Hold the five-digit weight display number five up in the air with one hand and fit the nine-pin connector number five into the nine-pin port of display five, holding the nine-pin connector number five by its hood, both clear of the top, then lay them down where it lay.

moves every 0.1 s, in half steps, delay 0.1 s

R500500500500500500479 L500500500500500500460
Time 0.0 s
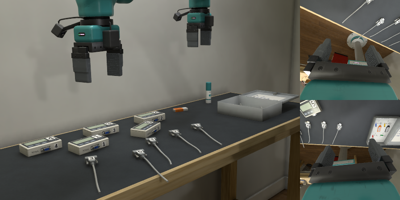C513 R544523570499600500555500584094 L471532443500600500554500584094

R490508492500496500500 L501506502500502500460
R477518482500492497500 L503516505500502500460
R463530472501480492500 L503528508501506502500
R457536466504468488500 L504532509504512502500
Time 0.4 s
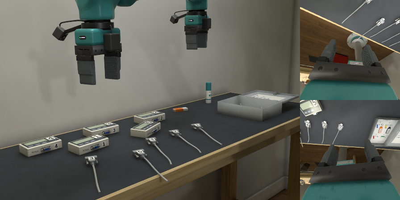C513 R541525567501600500551499586073 L472534444499600500555500583066

R449544462504458485500 L505538511504516502500
R447546459504452485500 L506540513505516504500
R444548458505450482500 L505542514505518504500
R446548457505450482500 L506540513505518504500
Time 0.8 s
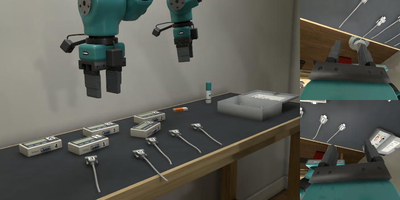C513 R529535559512599506519492598073 L473543447497600504565499576049

R445548460505450482500 L506542513503516505500
R445548460505450482500 L506542513503518505500
R444550458505452482500 L505542511504518502500
R445550460506452484500 L505540511504516502500
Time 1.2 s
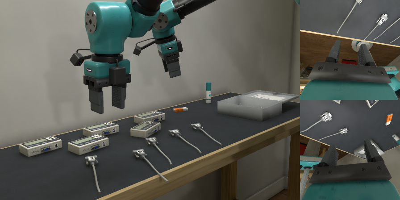C513 R517545550522596515480489597073 L474552449495600507575499566049

R445552460506450484500 L506542513505518504500
R446552462505450482500 L506542513505518504500
R446554462503450483500 L505540511505516504500
R448554463503450483500 L505540514505518504500
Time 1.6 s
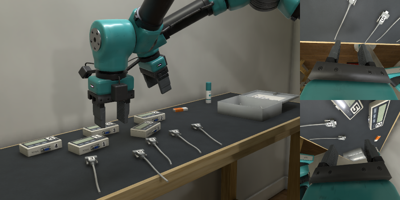C513 R505557541526592528444491582073 L476561452494599511583499556049

R449556465506450484500 L505540514505518504500
R449558465506452484500 L506540513504516502500
R453562467504458485500 L506540513502514503500
R461560471503470491500 L505538511502510503500
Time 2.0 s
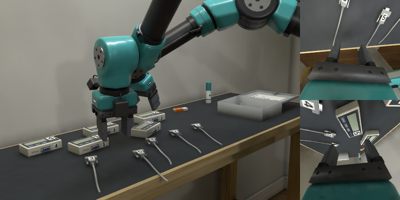C513 R494569533525588541417498556073 L477570455493599514589499545049

R471554479502482496500 L506532508501506502500
R481542487 L505522507
R492524496500500500500 L503512505
R499512498 L501506502
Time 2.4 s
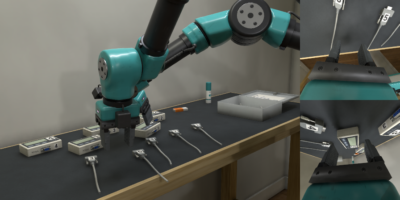C513 R488580529523587544411500546073 L478576457493599515591500541049

hold
R500500500
hold
hold
R500512500
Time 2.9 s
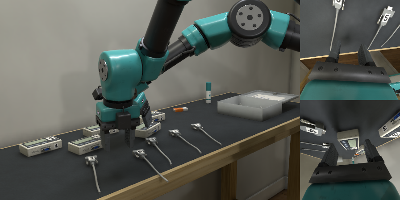C513 R488580529523587544412500547073 L478576457493599515591500542049

R502524499
R502530499
R499530498
R499528498
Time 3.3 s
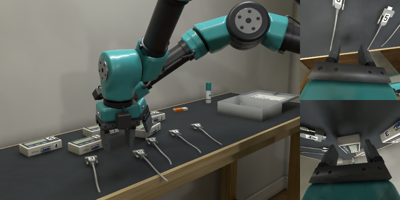C513 R488585529523587544412500547073 L478576457493599515591500542049

R500522500
R500514500
R500510500
hold
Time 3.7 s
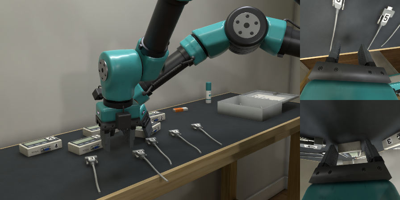C513 R488590529523587544412500547073 L478576457493599515591500542049

R500502500
R499500498500500500476
hold
hold
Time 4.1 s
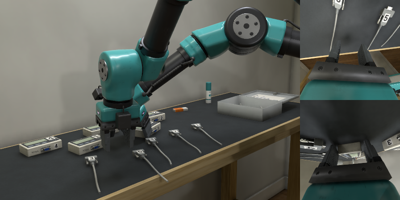C513 R488590529523587544412500547065 L478576457493599515591500542049

hold
hold
hold
R504480499 L498500490
R509456499 L498500480
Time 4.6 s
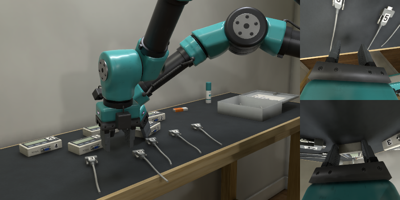C513 R488590529523587544412500547059 L478576457493599515591500542049

R519430499497502502500 L507500485
R530420498493504507500 L516500501
R539416497479506519500 L521500520
R543430492467510530500 L517502532
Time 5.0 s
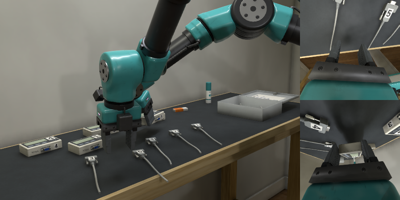C513 R492577528521588542412498548059 L479577455493599515591500542049

R546432490464512535500 L519504538
R548434488461512535500 L517504539
R550438487462510534500 L515506539
R551436486462510536500 L515506539
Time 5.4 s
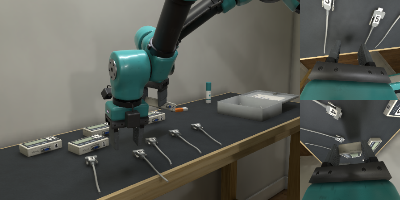C513 R502562526500599516418491556059 L483577462493599515591500542049

R553436485462512536500 L515506539
R553438485461512535500 L514508537
R551438482461510535500 L512510538
R550438480462510534500 L512510538
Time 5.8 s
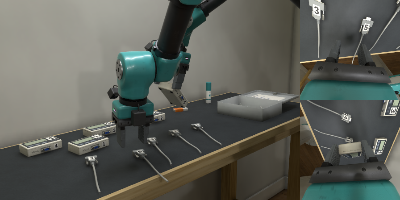C513 R514549522473596489426487566059 L487579471493599515591500541049

R548436474464512535500 L512512538
R539438468464510532500 L511512536
R519446460471508528500 L508514533
R497456453476506522500 L508514529
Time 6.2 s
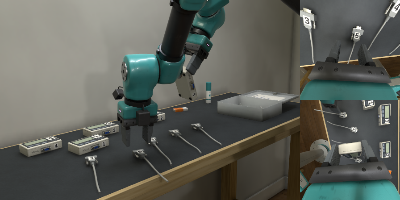C513 R524535517448580468435488575059 L489581479493599515591500542049

R481474459485502513500 L506510523
R477490474 L504508517
R482498485 L501506509
hold
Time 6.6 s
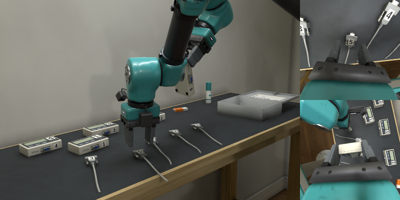C513 R521529509439569461438490578059 L491584484493599515591500542049

hold
hold
L500510500
L501522502
L501530502
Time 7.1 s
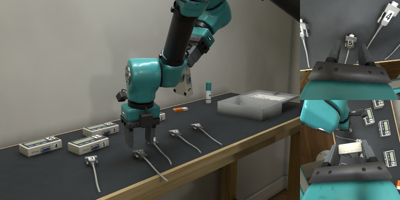C513 R520529508439569461438490578059 L491585484493599515591500541049

L501530502
L500526500
L500520500
L500514500
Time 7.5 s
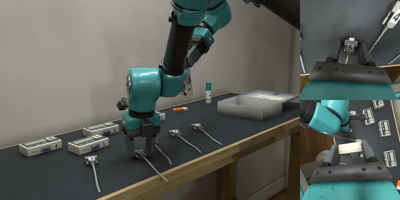C513 R520529508439569461438490578059 L491591485493599515591500542049

L500510500
hold
hold
L502500499500500500473
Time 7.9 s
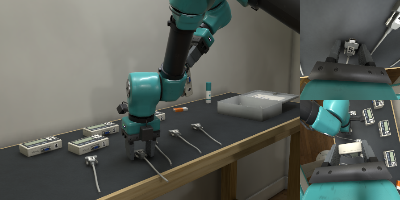C513 R520529508439569461438490578059 L491593485493599515591500542049

hold
L500500500
hold
hold
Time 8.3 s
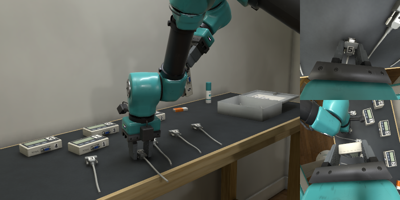C513 R520529508439569461438490578059 L491593485493599516591500542032

hold
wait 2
R494502495 L502478499
R485504489 L504456499502500499500
R484504487 L510448498504500492500
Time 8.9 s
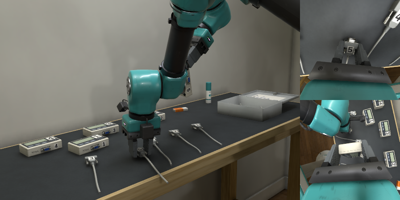C513 R519530507439569461438490578059 L491590484493599516591500542032

R486502488 L514454495509500484500
R488502489 L515462497516498477500
R490502492 L516470499520498469500
R490502492 L520470501524498464500
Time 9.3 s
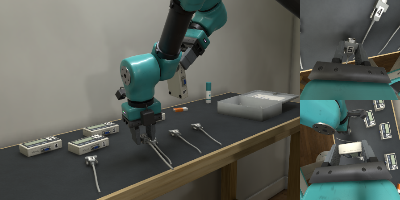C513 R516530505440569461438490578059 L494581484505597524590485542032

R489502491 L524464500527498459500
R489504491 L528462498530498455500
R490504490 L528462495531500454500
R489502488 L530462494531498454500
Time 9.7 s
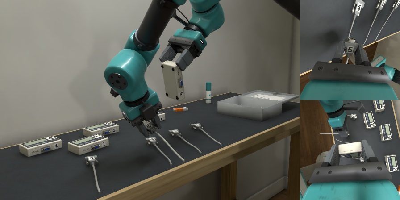C513 R514531503439569461438490578059 L500573483533584543579451537032

R489502488 L530462494531498454500
R488504489 L530464494531498454500
R488504489 L530466491531498454500
R489504488 L532466490533498453500
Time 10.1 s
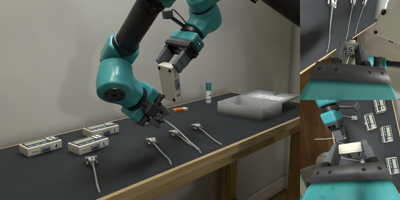C513 R511532500440569461438490578059 L506565482556557560557421523032

R490502490 L532466490533498453500
R490502490 L531466488530498452500
R489502488 L531466488530498452500
R489504488 L531470488531498454500
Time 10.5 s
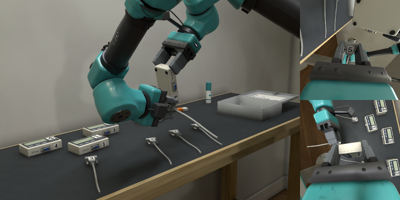C513 R509533498439569461438490578059 L513558480568520570526403503032

R491504487 L531470488531498454500
R494504487 L529472489526500460500
R495504489 L524476493523500467500
R496502488 L517480503516500477500
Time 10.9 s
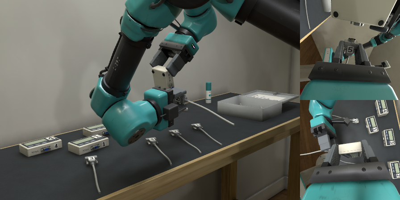C513 R507534495440569461438490578059 L520551478568484572495402483032

R499502488 L510484510508500487500
R501500492 L504490509
hold
hold
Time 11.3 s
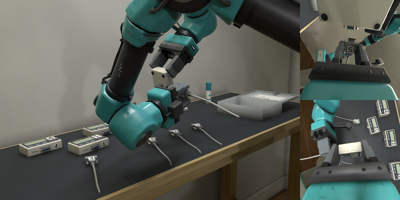C513 R507534493439569461438490578059 L522548479566474571487404477032

hold
R500500500 L495502511499500498500
L491504518498500497500
L491504518
L495502513497500500500
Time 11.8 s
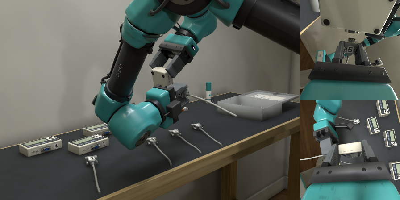C513 R507534493439569461438490578059 L521549482566474571486403478032

L496502508
hold
hold
hold
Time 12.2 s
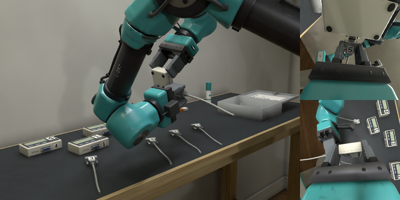C513 R507534493439569461438490578059 L520549483566475571486403479032

L498500501
hold
L497502502
L495502506
L493500507503500500500
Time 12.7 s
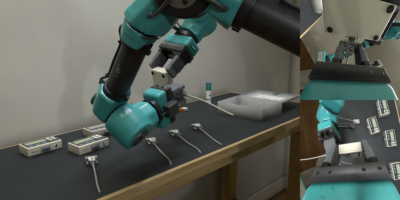C513 R507534493439569461438490578059 L519549484566475571486403479032

L492500510
L492500510501498502500
L492498510501498502500
L491498511501498502500
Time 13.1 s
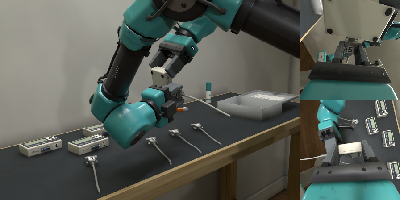C513 R506534493438569462438488578059 L518549485566474570486404478032

L490498514503498500500
L490498514504496502500
L489498515
L492498510
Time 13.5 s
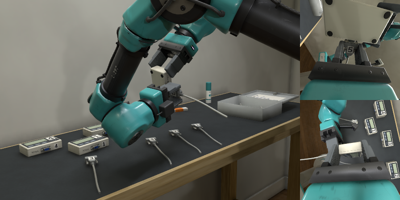C513 R506534494438569463439486578059 L517549487567474570488404475032

L496498505
L500498500498496497500
L502498496496498498500
L504498495
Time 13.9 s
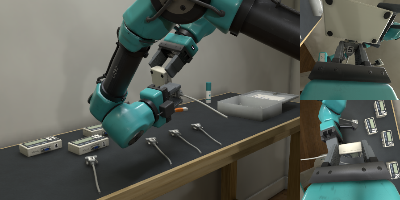C513 R506534494438569462439487578059 L517549486566474570487404476032

L504498495498498497500
L505498494498500497500
L505500494
L502500496
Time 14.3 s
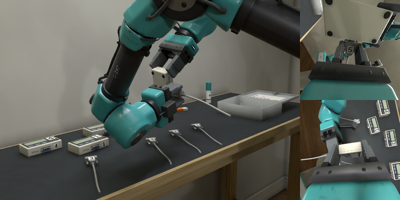C513 R507534493440569460438490578059 L518549485566474571486403478032

hold
hold
L502500499500500500510
L502500499500500500509
hold
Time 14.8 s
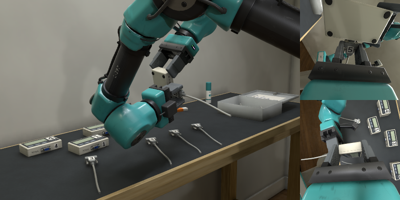C513 R507534492440569460438491578059 L518549485565474571486403478032

hold
L498500497
L491504480
R498502504502500499500 L481510462498500501500
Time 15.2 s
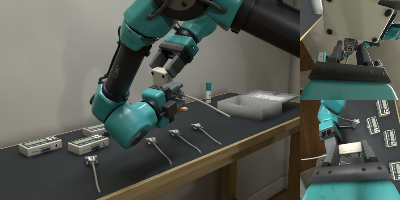C513 R507534493439569461438490578059 L518549484566474571486403478041

R488516518507500493500 L478514452491500504500
R477532533513500484500 L477514446480500507500
R473542541522498472500 L479512449471500511500
R472546547529498465500 L479510449465500512500
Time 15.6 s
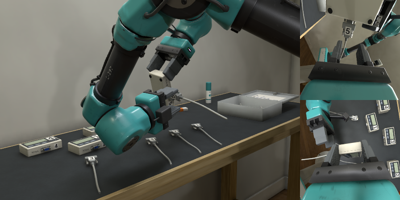C513 R504538497444575464437490577059 L514552474566481573488402485041

R469550551533500460500 L482508447459500514500
R471554552535500459500 L483508444457500515500
R471556552536498458500 L483504444457500515500
R471558552536498458500 L484500443459500514500
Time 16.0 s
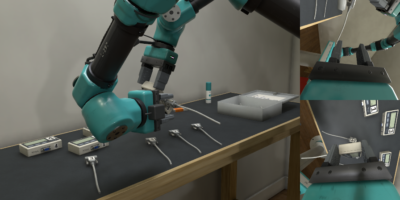C513 R498549507469594483433492574059 L509554462566510574499401515041

R474560550537498455500 L487494443463500514500
R475560549536498458500 L491492452471500511500
R476562546536498458500 L495494472485500506500
R478562542535498456500
